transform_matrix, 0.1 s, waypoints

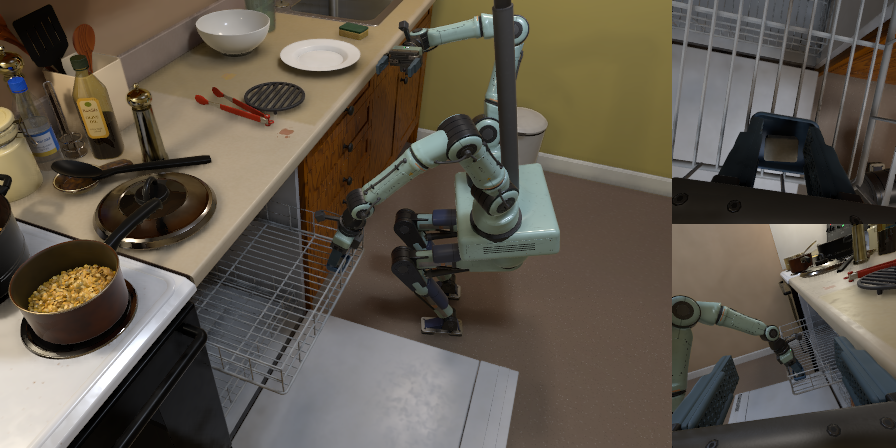R 259 -114 959, 31 95 -7, 94 -32 -12, 94. L 375 346 585, 29 -8 -95, -25 -97 0, 41. Camera 223 1426 1640, 11 -75 -65, -99 -14 0
right matrix: 0.134 0.940 0.315 0.259 0.027 -0.321 0.947 -0.114 0.991 -0.118 -0.068 0.959; gripper: 0.094
left matrix: 0.923 -0.252 0.292 0.375 -0.240 -0.968 -0.075 0.346 0.302 -0.001 -0.953 0.585; gripper: 0.041

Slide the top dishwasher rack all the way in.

right matrix: 0.136 0.940 0.313 0.259 0.028 -0.320 0.947 -0.114 0.990 -0.120 -0.070 0.960
left matrix: 0.923 -0.252 0.292 0.375 -0.240 -0.968 -0.075 0.346 0.302 -0.002 -0.953 0.586
